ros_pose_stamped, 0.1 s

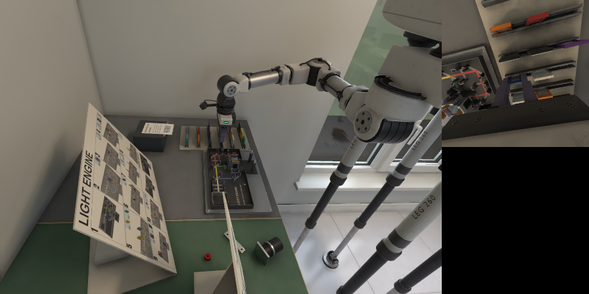R 615 -301 848, 0 0 -100, 0 -100 0, 25. Base. Camera 751 476 1389, -14 -79 -60, -99 10 10
pose: {position: {x: 0.6146, y: -0.3006, z: 0.8479}, orientation: {x: 1.000, y: -0.002, z: 0.002, w: 0.001}}
gripper: {position: 0.0249}
base: {forward: 0.0000, left: 0.0000, turn_left: 0.000}

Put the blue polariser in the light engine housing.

pose: {position: {x: 0.6142, y: -0.2996, z: 0.8730}, orientation: {x: 1.000, y: 0.002, z: 0.002, w: 0.001}}
gripper: {position: 0.0000}
base: {forward: 0.0001, left: 0.0000, turn_left: 0.000}
